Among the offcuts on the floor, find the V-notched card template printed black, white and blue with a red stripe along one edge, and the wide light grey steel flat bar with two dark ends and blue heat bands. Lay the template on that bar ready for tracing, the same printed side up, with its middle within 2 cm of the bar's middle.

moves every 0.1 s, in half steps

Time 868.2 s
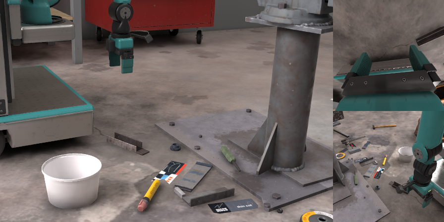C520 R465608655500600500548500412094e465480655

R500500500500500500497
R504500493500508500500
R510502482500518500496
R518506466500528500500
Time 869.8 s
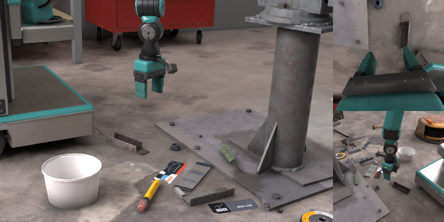C520 R492615605499600500434499425068e479488610

R539520428500556500497
R541522429498556499500
R542524427498558499497
R538528429500554500500
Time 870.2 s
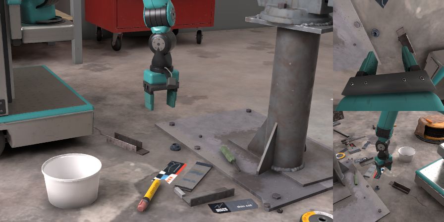C520 R501620590499600500409499459062e481494598

R538532429500554500496
R536538433500554500500
R535546437498552499497
R532554442498548499500
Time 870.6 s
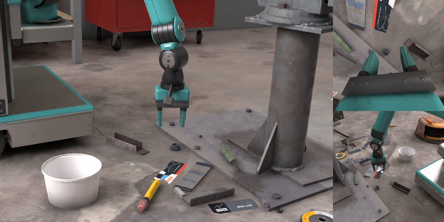C520 R509630575499600500400499498055e482505589

R529562450500544500500
R521566461500540500500
R515568474500538500500
R508558484498534499500
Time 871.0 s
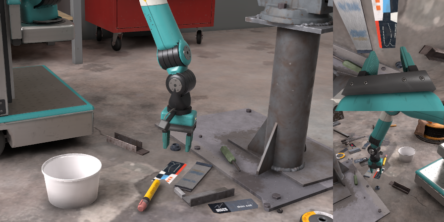C520 R513644568498600501404498528055e484522583

R503542495498530499500
R501524498500520500500
R500508500500508500500
hold
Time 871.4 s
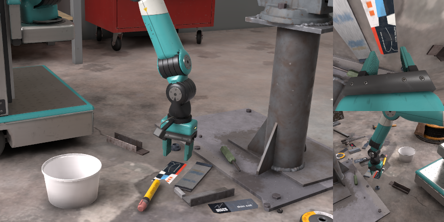C520 R513649567499600501408498540055e485528582

hold
hold
R501504503
R499510504500502500500
R498514503500504500500
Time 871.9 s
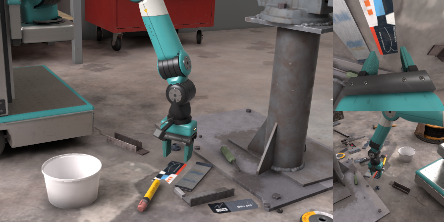C520 R513650568499600501409498541055e485528582

R498514503500504500500
hold
R500502500
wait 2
R500500500
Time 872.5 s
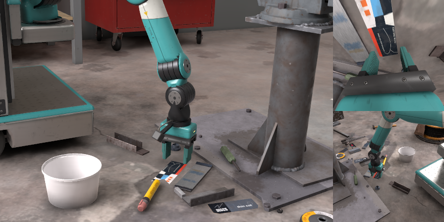C520 R513651568499600501409498542055e485530582

R502504501
R503508499
R501510498
R500510500
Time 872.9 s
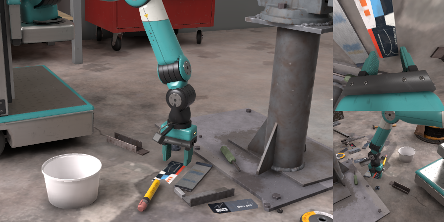C520 R513653568498600501409498542055e486532582

R500510500
R500510500
R500510500
R500510500
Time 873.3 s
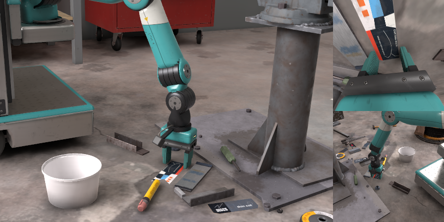C520 R513655568499600501409498542055e486534582

R500510500
R500500500
hold
hold
